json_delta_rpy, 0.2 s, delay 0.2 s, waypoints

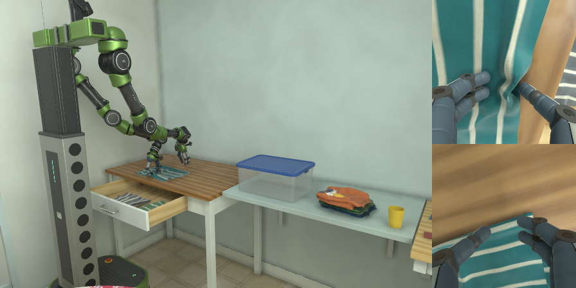R 642 -119 853, 21 0 -98, -22 -97 -5, 35, tips 0 -27 146, 12 26 147, -12 26 147. L 459 -7 800, -5 0 -100, -100 0 5, 38, tips 0 28 146, 12 -27 147, -12 -27 147. Base. Camera -866 -1597 1400, 77 61 -20, 62 -79 -2

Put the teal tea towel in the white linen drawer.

{"right": {"position": {"x": -0.6, "y": 0.0, "z": -0.3}, "rotation": {"roll": -0.1, "pitch": 0.3, "yaw": -0.3}, "thumb": {"thumb_x": 0.0, "thumb_y": -0.1, "thumb_z": 0.0}, "index": {"index_x": 0.0, "index_y": -0.2, "index_z": -0.1}, "middle": {"middle_x": 0.0, "middle_y": -0.2, "middle_z": -0.1}}, "left": {"position": {"x": -5.8, "y": 0.8, "z": 1.7}, "rotation": {"roll": 0.1, "pitch": -4.5, "yaw": 0.0}, "grip": 0.23, "thumb": {"thumb_x": 0.0, "thumb_y": -3.0, "thumb_z": -1.0}, "index": {"index_x": 0.0, "index_y": 2.0, "index_z": 0.0}, "middle": {"middle_x": 0.0, "middle_y": 2.0, "middle_z": 0.0}}, "base": {"forward": 0.2, "left": 0.0, "turn_left": 0.0}}
